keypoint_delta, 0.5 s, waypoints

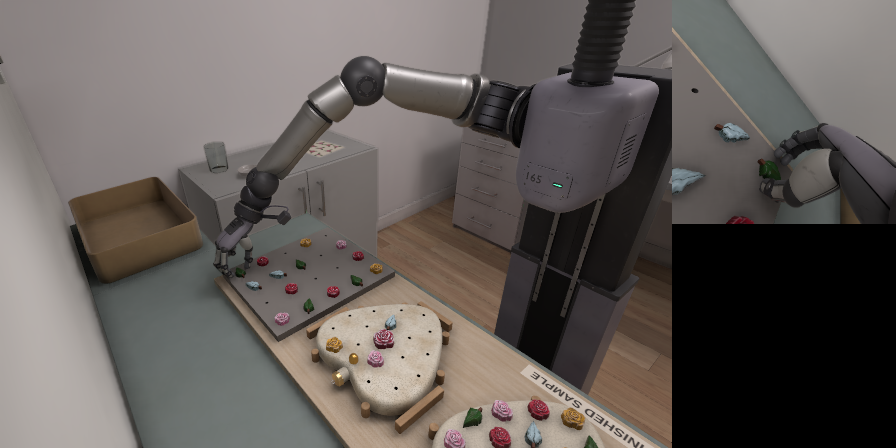R -243 519 706, 1 100 0, -80 1 -61, 28, tips 13 19 105, 19 60 105, 5 60 105, -8 34 55. Base. Camera 569, -2 51 86, 100 5 0

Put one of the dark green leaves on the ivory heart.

R500506500489499492512499509t500509499i501493500m500493500r500500500 B500500500
